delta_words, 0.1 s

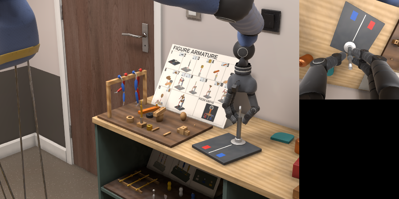R 332 708 1669, 1 100 0, -83 0 56, 16, tips 0 -20 176, 15 18 178, -15 18 178. Base. Camera 825, 0 35 94, 100 1 0

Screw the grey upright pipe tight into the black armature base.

R right 1 away 1 ccw 25 open 1t500499500i500500500m500500500 B500500500
